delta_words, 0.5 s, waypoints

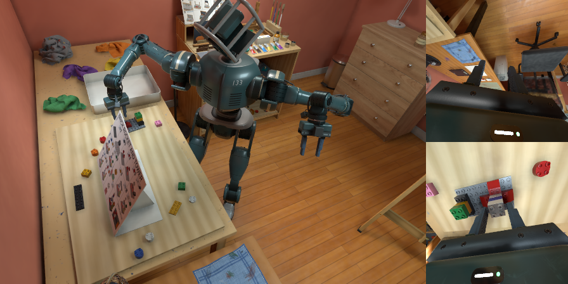R -414 937 1091, 0 100 0, -83 0 -56, 43. L 436 753 723, -2 88 -47, 100 0 -4, 50. Base. Camera 1037, 5 71 71, 100 -7 0

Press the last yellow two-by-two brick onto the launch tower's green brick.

R left 47 up 30 near 50 cw 9 open 7 L right 0
